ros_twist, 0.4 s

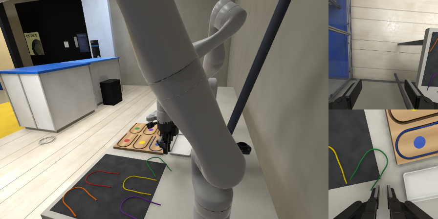R 241 24 83, 0 0 -100, -28 -96 0, 16. L 446 606 228, 0 0 -100, 0 -100 0, 85. Camera 97 656 524, 21 -91 -36, -98 -21 -4

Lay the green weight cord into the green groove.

right_twist: {linear: {x: -0.052, y: 0.092, z: -0.033}, angular: {x: 0.01, y: 0.01, z: -0.89}}
right_gripper: {position: 0.016}
left_twist: {linear: {x: 0.000, y: 0.000, z: 0.000}, angular: {x: 0.00, y: 0.00, z: 0.00}}
left_gripper: {position: 0.085}
